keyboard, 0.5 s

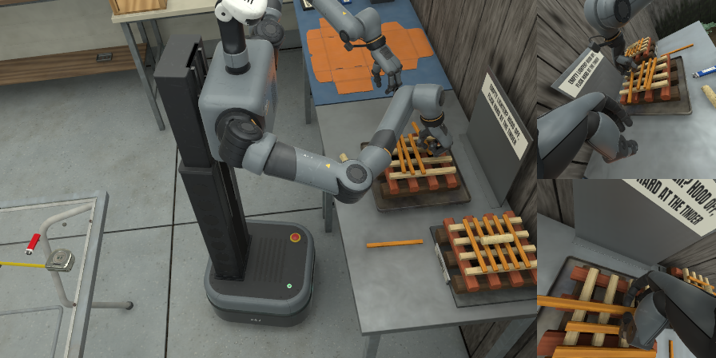R 392 1153 1018, -35 93 8, 88 36 -31, 0, tips 17 34 107, 25 56 109, 6 45 63, -13 42 57. L 291 1096 1264, 1 100 0, -68 1 73, 25, tips 17 -26 124, 25 -67 125, 6 -68 124, -13 -40 67. Base. Camera 2100, -7 77 63, 100 9 0

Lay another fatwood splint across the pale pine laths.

R> d1 f15 s5 i5 e2 j1 x1 thumb 0 -1 1 ring 0 2 0
